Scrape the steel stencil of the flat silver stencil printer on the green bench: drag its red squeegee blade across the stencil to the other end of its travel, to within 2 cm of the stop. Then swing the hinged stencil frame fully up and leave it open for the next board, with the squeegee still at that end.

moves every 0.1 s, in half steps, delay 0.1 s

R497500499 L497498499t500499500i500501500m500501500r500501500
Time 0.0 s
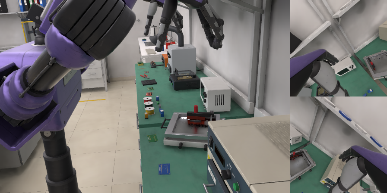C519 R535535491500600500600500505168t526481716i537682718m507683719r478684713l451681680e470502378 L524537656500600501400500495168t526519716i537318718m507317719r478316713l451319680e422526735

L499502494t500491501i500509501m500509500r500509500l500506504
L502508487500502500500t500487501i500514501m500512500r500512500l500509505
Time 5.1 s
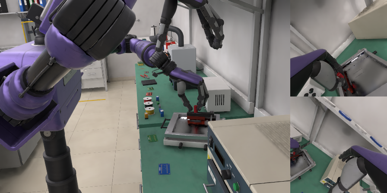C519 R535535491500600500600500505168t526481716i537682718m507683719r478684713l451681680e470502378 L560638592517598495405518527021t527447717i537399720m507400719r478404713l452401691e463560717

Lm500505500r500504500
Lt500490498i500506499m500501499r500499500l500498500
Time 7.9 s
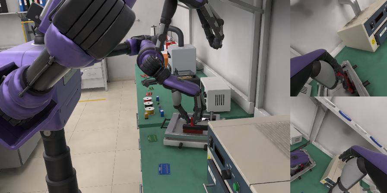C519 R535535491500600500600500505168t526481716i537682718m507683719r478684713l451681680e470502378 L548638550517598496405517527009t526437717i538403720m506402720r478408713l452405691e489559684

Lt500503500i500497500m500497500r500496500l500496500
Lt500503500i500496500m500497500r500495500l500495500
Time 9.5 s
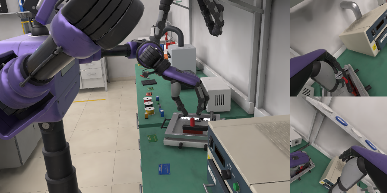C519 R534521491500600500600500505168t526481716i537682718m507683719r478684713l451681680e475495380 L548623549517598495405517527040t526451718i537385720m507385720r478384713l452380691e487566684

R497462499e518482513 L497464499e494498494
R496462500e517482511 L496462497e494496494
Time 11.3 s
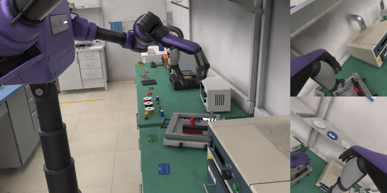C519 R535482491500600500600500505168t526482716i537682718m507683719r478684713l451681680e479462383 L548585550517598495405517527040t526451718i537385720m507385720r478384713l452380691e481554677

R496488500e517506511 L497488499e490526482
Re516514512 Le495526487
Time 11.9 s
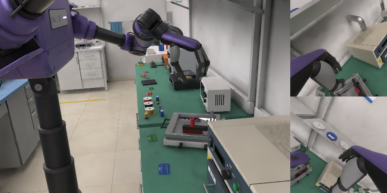C519 R535480491500600500600500505168t526481716i537682718m507683719r478684713l451681680e480461383 L548583550517598495405517527040t526451718i537385720m507385720r478384713l452380691e480557675

L482516508499500494500t500496499i500503499r500503500l500503500
L469538519496500489500t501488497i500507498m500504499
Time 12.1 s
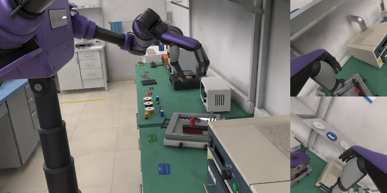C519 R535480491500600500600500505168t526481716i537682718m507683719r478684713l451681680e480461383 L547584550518598495406519527038t526450718i537386720m507386719r478385713l452381691e478559677

L456554529495500482500t500497499i500503499m500501499
R495496503 L442570536495500478500t500492499i500505499m500503499
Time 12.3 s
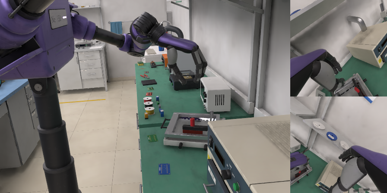C519 R535480491500600500600500505168t526481716i537682718m507683719r478684713l451681680e480462383 L544588552523597494407524526028t527443716i537390718m507388719r478387713l452383691e472564682

L435578540494500476500t501487497i500508498m500504499e410564572
L434584538494500476500t501485496e399562574
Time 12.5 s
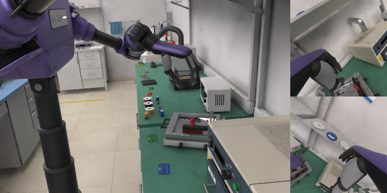C519 R535480491500600500600500505168t526481716i537682718m507683719r478684713l451681680e480461383 L539595556532594491409534525024t527441716i537392718m507389718r478387713l452383691e463572690

L435586540494500476500t499511503i500494502m500498501e392558569
L435586540495500478500e390552565
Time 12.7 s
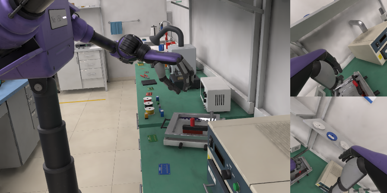C519 R535480491500600500600500505168t526481716i537682718m507683719r478684713l451681680e480461383 L533603560542590489413543524010t528431713i537398717m507391718r478387712l452383691e451579697

L435588540493500479500e385546561
L435588540493500479500e384538555
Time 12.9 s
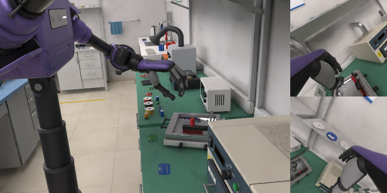C519 R535480491500600500600500505168t526481716i537682718m507683719r478684713l451681680e480462383 L527611564550585486418552523031t526446717i537389719m507388719r478387712l452383691e438584704

L435590540494500476500e387528548
L435590540494500476500e394522540
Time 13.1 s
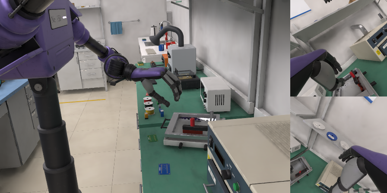C519 R535480491500600500600500505168t526481716i537682718m507683719r478684713l451681680e480461383 L521619568558580484423560521034t526448718i537388719m507388719r478387712l452383691e424588709

L435590540495500478500e405518531
L438590541495500478500e418514522
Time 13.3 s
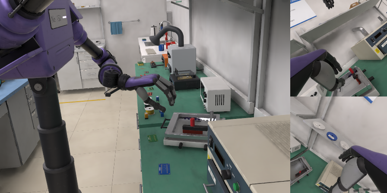C519 R535480491500600500600500505168t526481716i537682718m507683719r478684713l451681680e480461383 L515628572566573482430568519034t526448718i537388719m507388719r478387712l452383691e412590713

L440588540495500478500e434512513
L448578533495500482500
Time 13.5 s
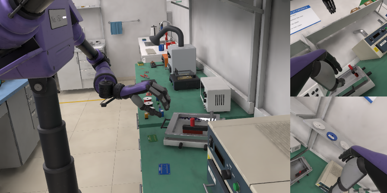C519 R535480491500600500600500505168t526481716i537682718m507683719r478684713l451681680e480461383 L509636576573565479437576518034t526448718i537388719m507388719r478387712l452383691e403592715

L460564527496500489500
L476542518499498494500
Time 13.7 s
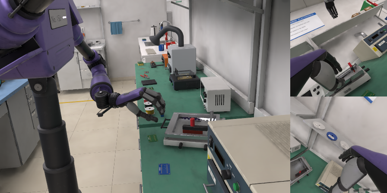C519 R535480491500600500600500505168t526481716i537682718m507683719r478684713l451681680e480461383 L504643579578559477443581516034t526448718i537388719m507388719r478387712l452383691e398593716

L485526510502498499500
hold
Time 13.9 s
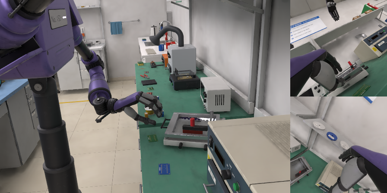C519 R535480491500600500600500505168t526481716i537682718m507683719r478684713l451681680e480461383 L502647581580556477446583515034t526448718i537388719m507388719r478387712l452383691e397594715

hold
L498500501
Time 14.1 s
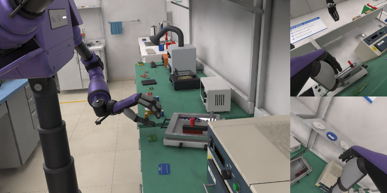C519 R535480491500600500600500505168t526481716i537682718m507683719r478684713l451681680e480461383 L502647581580556477446583515034t526448718i537388719m507388719r478387712l452383691e397594715

hold
hold
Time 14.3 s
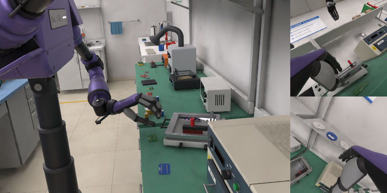C519 R535480491500600500600500505168t526481716i537682718m507683719r478684713l451681680e480461383 L502648581579557478445582516034t526448718i537388719m507388719r478387712l452383691e397594715

hold
L498500501
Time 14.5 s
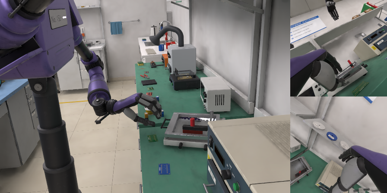C519 R535480491500600500600500505168t526481716i537682718m507683719r478684713l451681680e480461383 L502648581579557478445582516034t526448718i537388719m507388719r478387712l452383691e397594715

L498502501
hold
hold
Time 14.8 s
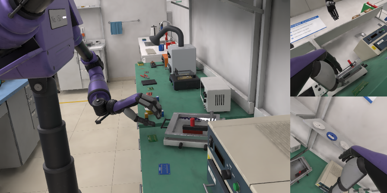C519 R535480491500600500600500505168t526481716i537682718m507683719r478684713l451681680e480461383 L502648582579557478445582516034t526448718i537388719m507388719r478387712l452383691e397594715

hold
L505504497t500496499i500501500r500502500l500502500
L513510495t501491498i500504499m500502499r500506500l500506500
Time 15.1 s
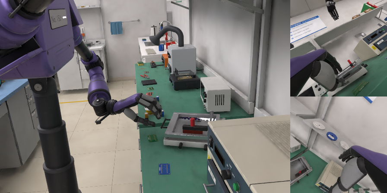C519 R535480491500600500600500505168t526481716i537682718m507683719r478684713l451681680e480461383 L502648581579557478445582516034t526448718i537388719m507388719r478387712l452383691e397594715

L523518492t500495500i500505500m500505500r500504500
L529522491t500498501i500504500r500504500l500506500
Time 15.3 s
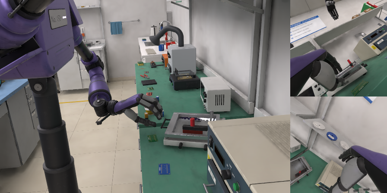C519 R535480491500600500600500505168t526481716i537682718m507683719r478684713l451681680e480461383 L504650581579557478445582516026t527442717i537391719m507389719r478391713l452387691e398595714

L531522490t500499501i500504501m500504501r500504500l500505500e534512479
L527518492t500496500i500505500m500505500r500504500l500506500
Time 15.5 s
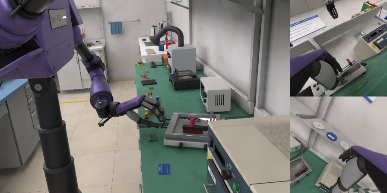C519 R535480491500600500600500505168t526481716i537682718m507683719r478684713l451681680e480461383 L507652580579557478445582516024t526442718i537393719m507392719r478392713l452390691e399596713

L518512495t500495500i500506500m500505500r500504500l500506500
L508508498t500496500i500506500m500506500r500504500l500506500
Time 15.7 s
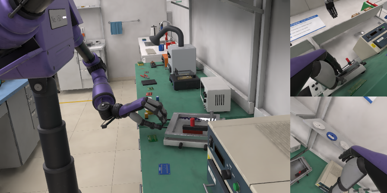C519 R535480491500600500600500505168t526481716i537682718m507683719r478684713l451681680e480461383 L511655579579557478445582515017t527440718i537397720m507396719r478396713l452395691e402597710

Lt500496500i500506500m500505500r500504500l500506500
Lt500495500i500506500m500505500r500505500l500506500
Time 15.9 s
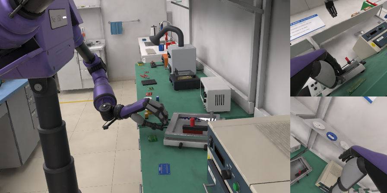C519 R535480491500600500600500505168t526481716i537682718m507683719r478684713l451681680e480461383 L512655579579557478445582515011t527437718i537401720m507399719r478399713l452399691e402597710

Li500502500m500505500r500504500l500505500
Lt499495500i500501499m500501500r500505500
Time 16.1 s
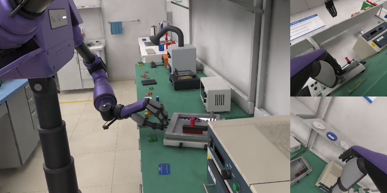C519 R535480491500600500600500505168t526481716i537682718m507683719r478684713l451681680e480461383 L512655579579557478445582516006t527435718i537402720m507402720r478401713l451403691e402597710

Lt500491497i500508497m500503498r500501499l500502500
Lt502478492i499515495m501506497r500503499
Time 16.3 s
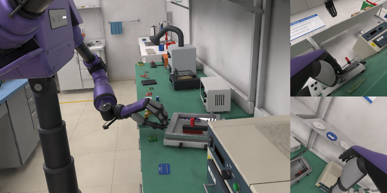C519 R535480491500600500600500505168t526481716i537682718m507683719r478684713l451681680e480461383 L512655579579557478445582516005t526433718i537403720m507402720r478402713l451405691e402597710

Lt504467486i498521492m501510495r501505498
Lt504467486i498521492
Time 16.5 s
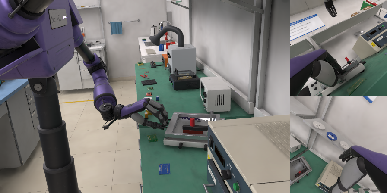C519 R535480491500600500600500505168t526481716i537682718m507683719r478684713l451681680e480461383 L512655579579557478445582516002t527432717i537404720m507403719r478402713l451405691e402597710

L496496500t503467487m500510496l500501500
L496488500i499521492
L497474499499500503500
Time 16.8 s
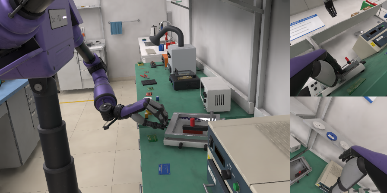C519 R535480491500600500600500505168t526481716i537682718m507683719r478684713l451681680e480461383 L512655579579557478445582516001t527431717i537404720m507403719r478402713l451406691e402597710

L499450498499500507500
L502426499500500509500e522472520
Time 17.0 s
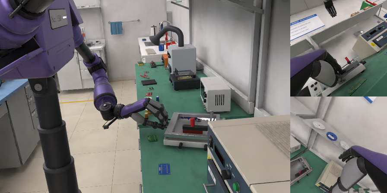C519 R535480491500600500600500505168t526481716i537682718m507683719r478684713l451681680e480461383 L512653579578559478444581516001t527432717i537405720m507404719r479403713l451406691e402596712

L509408495501500511500e532468521
L515402494501500511500e537468518
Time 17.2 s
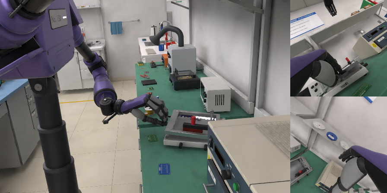C519 R535480491500600500600500505168t526481716i537682718m507683719r478684713l451681680e480461383 L513645579576562479440578517001t527432717i537405720m507404719r479403713l451406691e405593714

L521400493503500510500e545468512
L526400490502500508500e552470508
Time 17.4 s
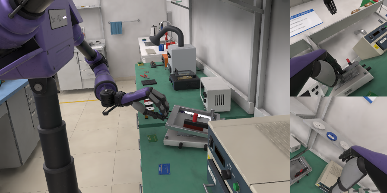C519 R535480491500600500600500505168t526481716i537682718m507683719r478684713l451681680e480461383 L514636578572567480436575518001t527432717i537405720m507404719r479403713l451406691e408589716

L533402489499500507500e560470501
L534404488499500507500e567470497
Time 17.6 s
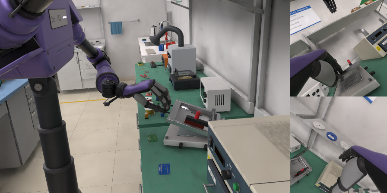C519 R535480491500600500600500505168t526481716i537682718m507683719r478684713l451681680e480461383 L518627577569570481432571519001t527432717i537406719m507404719r479403713l451406691e414586716

L541404487502500508500
L544410485502500508500
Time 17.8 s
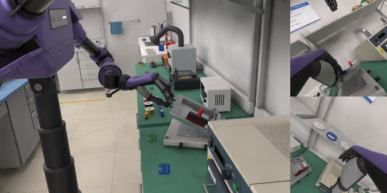C519 R535480491500600500600500505168t526481716i537682718m507683719r478684713l451681680e480461383 L521620576566572482430569520001t527432717i537406719m507405719r479403713l451406691e417584716

L550410484500500509500e584462483
L555414484499500507500e587458480
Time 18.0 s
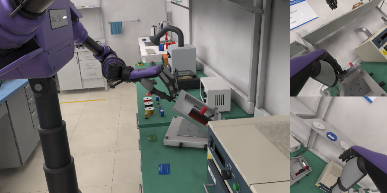C519 R535480491500600500600500505168t526482716i537682718m507683719r478684713l451681680e480461383 L527610574562577483426564521000t527432717i537406719m507405719r479403713l451406691e430580714

L560418481501500506500e587456475
L562422480502500508500e584456470
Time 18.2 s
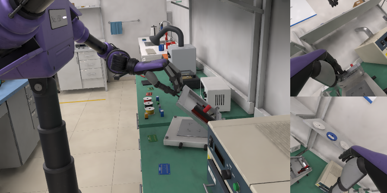C519 R535480491500600500600500505168t526481716i537682718m507683719r478684713l451681680e480461383 L534602573558580484423560522000t527432717i537406719m507405719r479403713l451406691e439575711

L566426480502500508500e582454466
L572430477500500509500e580454463
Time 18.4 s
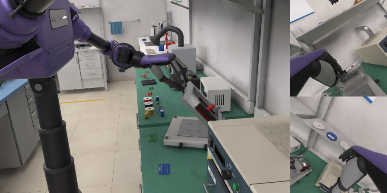C519 R535480491500600500600500505168t526481716i537682718m507683719r478684713l451681680e480461383 L541596571554583485421556523000t527432717i537407719m507406719r479404713l451406691e447570708

L574436477499498507500e575456461
L578438476501498506500e571458459
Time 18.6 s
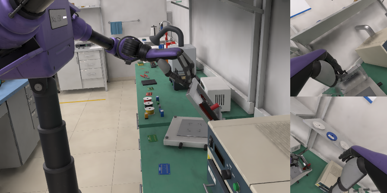C519 R535480491500600500600500505168t526481716i537682718m507683719r478684713l451681680e480461383 L548590568550586486418552524000t526431717i537407719m507406719r479403713l451406691e456565704

L576444477501498506500e564462458
L574450477500498504500e557466458
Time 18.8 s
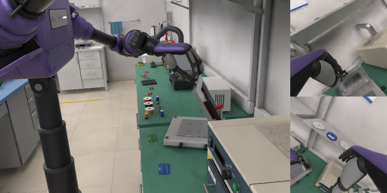C519 R535480491500600499600500505168t526481716i537682718m507683719r478684713l451681680e480461383 L557586566546588488416548525000t526431717i537407719m507406719r479403713l451406691e463560699

L565458481499498503500e545474462
L555462484498498501500e535482465
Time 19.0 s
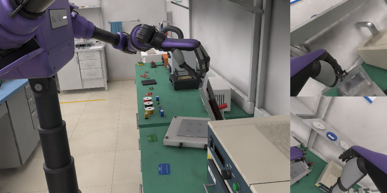C519 R535480491500600500600500505168t526481716i537682718m507683719r478684713l451681680e480461383 L564583564542590489414543525000t526431717i537407719m507406719r479403713l451406691e468556695

L544468485497498499500e528490471
L534472488498498496500e521492477
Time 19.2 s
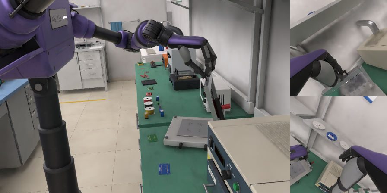C519 R535480491500600500600500505168t526481716i537682718m507683719r478684713l451681680e480461383 L570581562539591489412540526000t526431717i537407719m507406719r479403713l451406691e471554693

L523474492497498495500
L513476495497498495500
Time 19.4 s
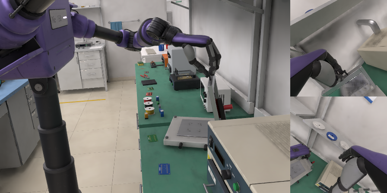C519 R535480491500600500600500505168t526481716i537682718m507683719r478684713l451681680e480461383 L573581561538592490412540526000t526431717i537407719m507406719r479403713l451406691e473553691

hold
hold
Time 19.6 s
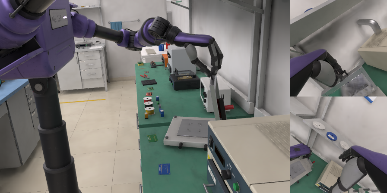C519 R535480491500600500600500505168t526481716i537682718m507683719r478684713l451681680e480461383 L574580561538592489412539526000t526432717i537408719m507406719r479404713l451406691e473553691

hold
L501488497t503474490i498513495m501505497r500503499
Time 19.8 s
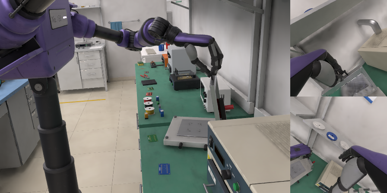C519 R535480491500600500600500505168t526481716i537682718m507683719r478684713l451681680e480461383 L574580561539591489412540525000t526432717i537408719m507406719r479404713l451406691e473553691

L499488498t501491497i499504498m500502499r500501500
L496486500t500501500i500499500m500499500r500499500l500499500
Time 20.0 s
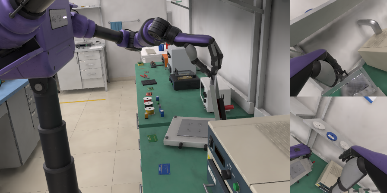C519 R535480491500600500600500505168t526481716i537682718m507683719r478684713l451681680e480461383 L574581561539591489412541525000t526432717i536408719m507407718r478404713l451406691e472554691

L494488501t500502500i501498500m500498500r500498500l500497500
Lt500501499i501497500m500496500r500496500l500496500
